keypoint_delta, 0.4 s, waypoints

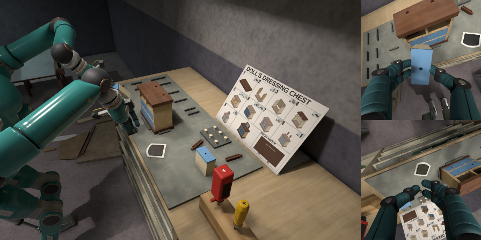R -158 476 596, 23 91 35, -24 -30 92, 3, tips 0 -11 145, 12 9 146, -12 9 146. L -303 479 856, 52 80 29, 16 24 -96, 32, tips 0 25 145, 12 -24 146, -12 -24 146. Base. Camera 689, 0 60 80, 100 0 0

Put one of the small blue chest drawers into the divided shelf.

R500500500499499504501501496t500500499i500500500m500500500 L444585404546444549568419504t500482494i500515496m500515496 B500500500
